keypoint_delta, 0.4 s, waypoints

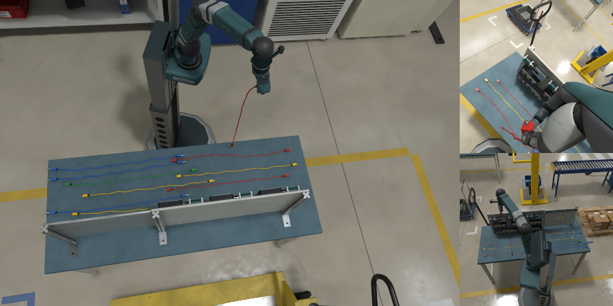R 253 1173 775, -5 89 46, 25 46 -85, 1, tips 16 35 124, 16 57 125, 7 45 63. Base. Camera 2802, 10 92 37, 99 -11 0

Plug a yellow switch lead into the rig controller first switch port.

R507506487588492493571490501t504530486i507467481m500500500
